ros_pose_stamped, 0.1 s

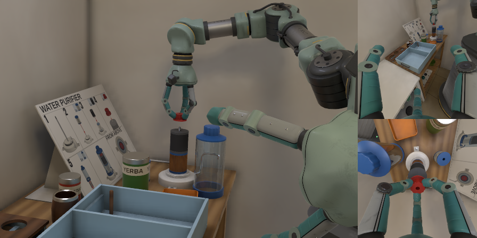R 117 -713 219, 0 0 -100, 20 -98 0, 22, tips 0 -19 146, 17 9 146, -17 9 146. L 468 69 355, -13 -95 -28, -94 3 34, 142, tips 0 82 147, 71 -41 147, -71 -41 147. Base. Camera 781 390 498, -50 -84 -22, -86 50 4
right_pose: {position: {x: 0.1172, y: -0.7131, z: 0.2192}, orientation: {x: -0.995, y: -0.100, z: 0.001, w: 0.001}}
right_gripper: {position: 0.0225}
right_thumb: {thumb_x: 0.0000, thumb_y: -0.0190, thumb_z: 0.1455}
right_index: {index_x: 0.0172, index_y: 0.0094, index_z: 0.1456}
right_middle: {middle_x: -0.0168, middle_y: 0.0090, middle_z: 0.1460}
left_pose: {position: {x: 0.4681, y: 0.0692, z: 0.3550}, orientation: {x: 0.625, y: -0.499, z: 0.309, w: 0.516}}
left_gripper: {position: 0.1421}
left_thumb: {thumb_x: 0.0000, thumb_y: 0.0820, thumb_z: 0.1466}
left_index: {index_x: 0.0711, index_y: -0.0410, index_z: 0.1465}
left_middle: {middle_x: -0.0711, middle_y: -0.0410, middle_z: 0.1465}
base: {forward: 0.0000, left: 0.0000, turn_left: 0.000}

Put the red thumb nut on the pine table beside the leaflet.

right_pose: {position: {x: 0.1168, y: -0.7128, z: 0.2847}, orientation: {x: -0.997, y: 0.079, z: 0.001, w: -0.002}}
right_gripper: {position: 0.0074}
right_thumb: {thumb_x: 0.0000, thumb_y: -0.0030, thumb_z: 0.1377}
right_index: {index_x: -0.0038, index_y: -0.0018, index_z: 0.1335}
right_middle: {middle_x: 0.0036, middle_y: -0.0018, middle_z: 0.1338}
left_pose: {position: {x: 0.4681, y: 0.0696, z: 0.3550}, orientation: {x: 0.624, y: -0.499, z: 0.309, w: 0.516}}
base: {forward: 0.0000, left: 0.0001, turn_left: 0.000}
